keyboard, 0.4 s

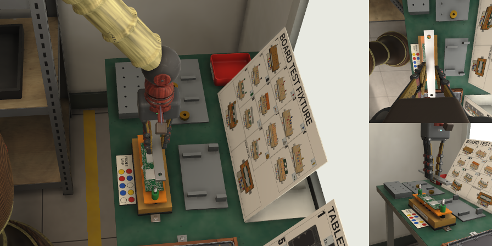R 13 1222 853, 0 100 1, 99 0 13, 23. Camera 1386, 5 80 60, 100 -7 0

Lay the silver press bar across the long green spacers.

> a5 f39 s1 x11
